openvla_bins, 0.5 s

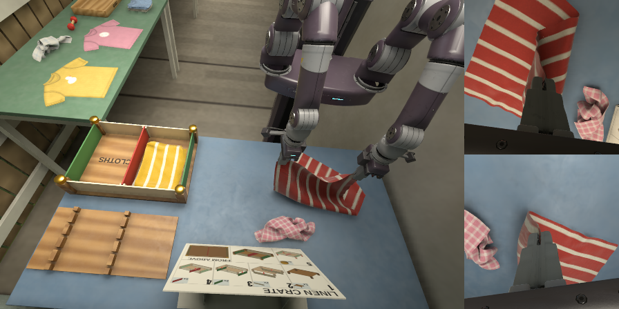R 182 22 776, -7 55 83, 5 -83 55, 2. L 446 75 760, -7 56 83, -24 79 -56, 2. Base. Camera 1644, 6 -55 -83

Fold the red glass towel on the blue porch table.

128 81 103 128 128 128 0 132 66 114 130 116 109 15 128 128 128
